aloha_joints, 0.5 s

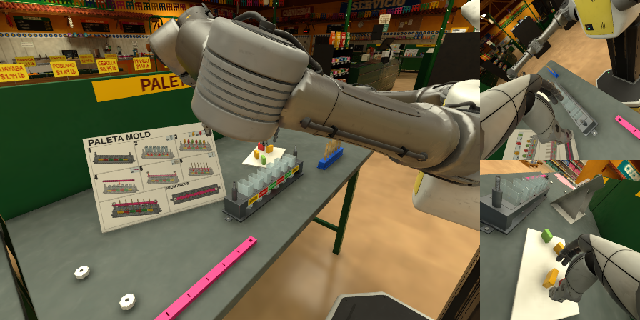R joints 71 43 -58 59 109 -70 -58, 770 -211 870, -1 0 -100, 15 99 0, 57, tips 13 14 134, 26 87 135, 7 87 136, -11 43 71. L joints 95 81 -74 94 142 -86 -65, 568 317 1122, 0 0 -100, 22 97 0, 64, tips 12 -10 134, 26 -91 135, 7 -91 135, -11 -44 71. Torso joints 661. Base. Camera 122 742 1328, 60 -67 -44, -75 -67 -1
[1.654, 1.415, -1.286, 1.648, 2.485, -1.493, -1.143, 0.62, 0.012, -0.010, 0.134, 0.026, -0.091, 0.135, 0.007, -0.091, 0.135, -0.011, -0.044, 0.071, 1.233, 0.747, -1.017, 1.033, 1.911, -1.229, -1.018, 0.55, 0.013, 0.014, 0.134, 0.026, 0.087, 0.135, 0.007, 0.087, 0.136, -0.011, 0.043, 0.071, 0.661, 0.000, 0.000, 0.000]

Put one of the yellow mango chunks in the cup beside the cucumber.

[1.654, 1.414, -1.286, 1.647, 2.485, -1.493, -1.144, 0.63, 0.012, -0.011, 0.134, 0.026, -0.090, 0.135, 0.007, -0.091, 0.135, -0.011, -0.044, 0.070, 1.212, 0.736, -1.023, 1.034, 1.885, -1.194, -1.011, 0.43, 0.014, 0.021, 0.134, 0.026, 0.080, 0.135, 0.007, 0.079, 0.136, -0.011, 0.043, 0.071, 0.661, 0.000, 0.000, 0.000]
